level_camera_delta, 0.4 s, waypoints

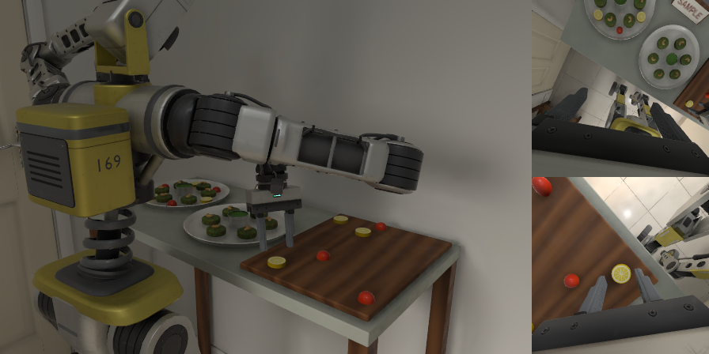R 22 398 888, 7 98 -20, -95 0 -33, 50. L -339 131 1090, 6 99 14, 92 0 -39, 110. Base. Camera 462, 0 27 96, 100 0 0

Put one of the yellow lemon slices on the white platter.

R500533500500501500497
